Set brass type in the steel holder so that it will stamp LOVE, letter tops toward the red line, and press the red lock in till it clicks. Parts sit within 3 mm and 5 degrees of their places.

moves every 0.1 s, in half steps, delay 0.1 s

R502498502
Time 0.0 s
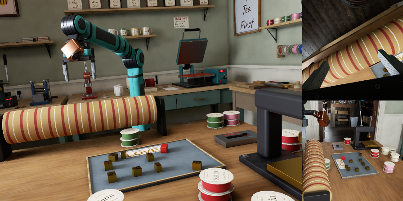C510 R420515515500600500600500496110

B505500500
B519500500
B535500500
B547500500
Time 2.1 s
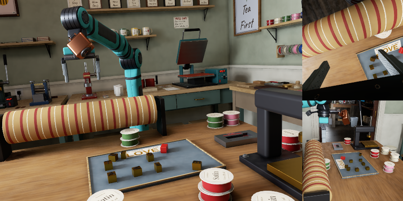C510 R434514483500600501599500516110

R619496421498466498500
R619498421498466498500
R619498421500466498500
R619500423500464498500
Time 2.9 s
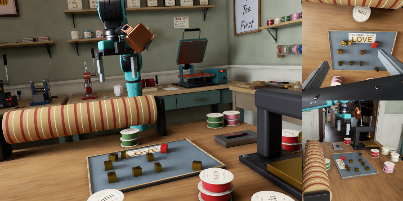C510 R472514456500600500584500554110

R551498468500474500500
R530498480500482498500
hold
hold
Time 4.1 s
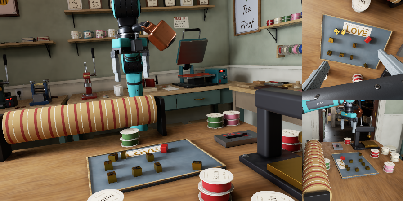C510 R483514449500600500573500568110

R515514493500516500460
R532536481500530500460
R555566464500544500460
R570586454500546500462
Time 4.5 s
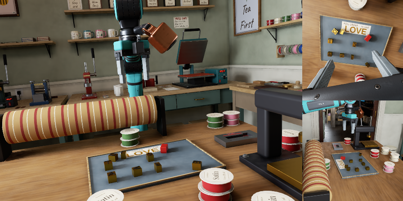C510 R486517448500600500580500560075

R579596446500548500500
R583600445498548500500
R583602443498548500500
R585602443498548500500
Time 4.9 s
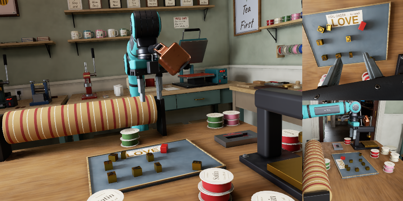C510 R499533438500600500593500536048

R583602443500546500500
R585602443500546500500
R583600443500548500500
R583594445498548500500
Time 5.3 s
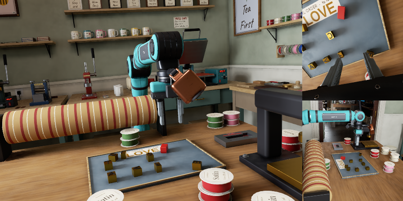C510 R513551428499600501600501509048

R572586450498548500500
R560578459498546498500
R540564471498542498500
R523552484500536498500
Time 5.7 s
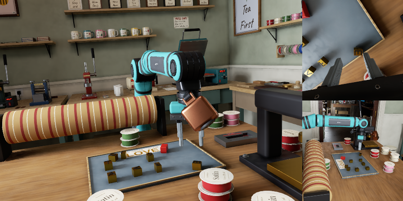C510 R525566420499600500598501481048

R513530493500524500500
hold
hold
hold
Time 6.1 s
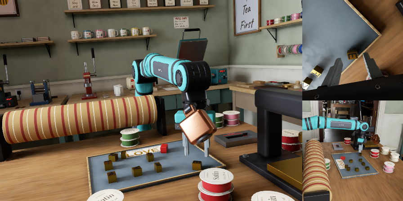C510 R528571418500600501595501467048

hold
hold
hold
R496496502
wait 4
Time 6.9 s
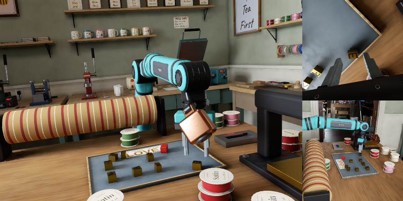C510 R527571418500600501595501468048

R498510502498504500500
R498524500498508500500
R498534500500510500500
R498534500500508500500
R498526500
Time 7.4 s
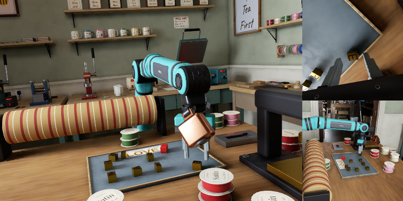C510 R527575418499600500593500464048

R498518502
hold
hold
R498498502
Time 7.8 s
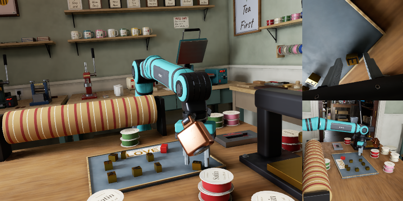C510 R527579418499600500593501463048

R498498502500500500460
R498498502500500500460
R498496502500500500460
R498496502500500500475
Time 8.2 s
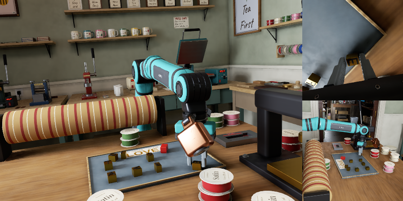C510 R527579418499600500593501463025

R498494502
R498486502
R500476502
R500460502
R500452504
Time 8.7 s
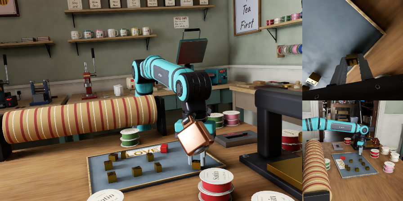C510 R527578418499600500593501463025

R498458502
hold
hold
hold
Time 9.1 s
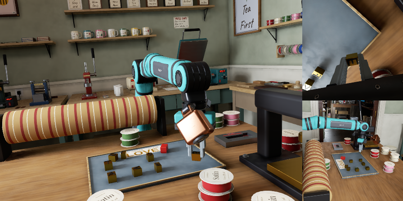C510 R527572418499600500593501463025

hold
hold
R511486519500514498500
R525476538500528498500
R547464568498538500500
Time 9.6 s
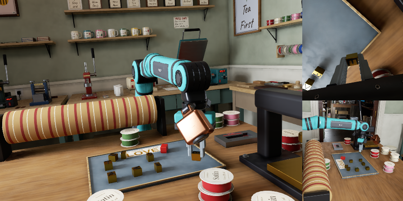C510 R528572418499600500592501462025

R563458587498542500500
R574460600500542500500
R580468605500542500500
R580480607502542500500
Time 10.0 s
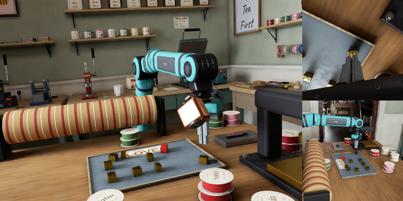C510 R537566430500600499581500441000

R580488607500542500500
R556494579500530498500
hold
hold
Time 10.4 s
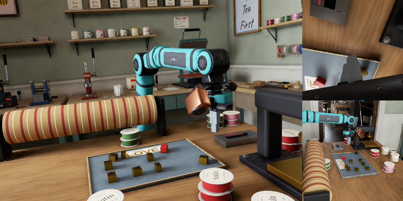C510 R550563447499600499565500424000

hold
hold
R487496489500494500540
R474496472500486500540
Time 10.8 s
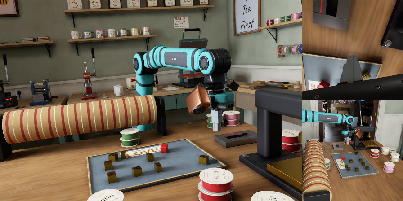C510 R551564449500600500563500423000

R456498448500480500540
R445500431500478500527
R438506425500478500500
R438512423500478500500
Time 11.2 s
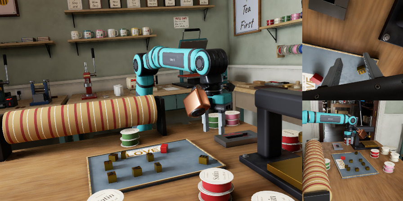C510 R546563442500600500570500429047

R445522435500478500500
R458530448500478500500
R471534468498480500500
R482532480498484500500
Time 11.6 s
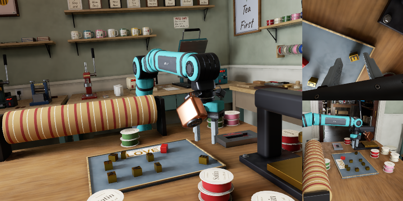C510 R537567430500600501579500439047

R491520491498490500500
hold
R498500502500498500500
hold
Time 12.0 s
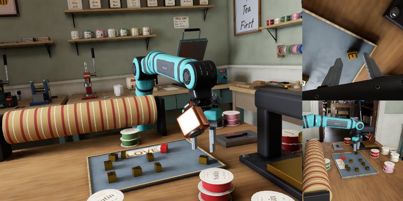C510 R535572427500600500583500445047

hold
R498496502
R498504502
R498516500
R496528500
R496532500
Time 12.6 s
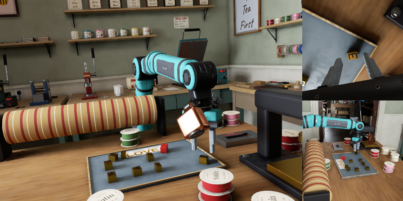C510 R534573427500600500583500445047

R496530502
R498522504
R500514502
hold
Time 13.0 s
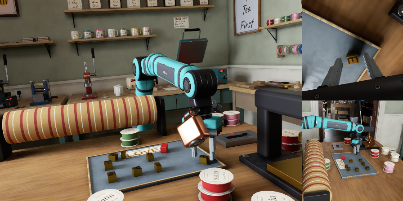C510 R534578427500600500583500445047

hold
hold
R498496502500500500460
R498496502500500500460
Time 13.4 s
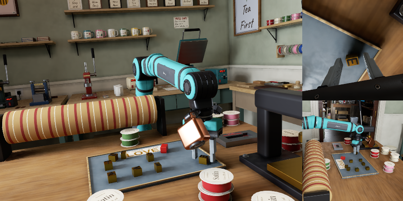C510 R534579427500600500583500445047

R498496502500500500460
R498498502500500500475
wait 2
R498492502
R498482502
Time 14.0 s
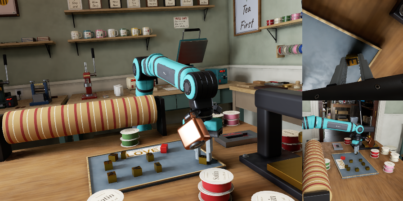C510 R534579427500600500583500445025

R498468504
R498452504
R498452502
R498466502
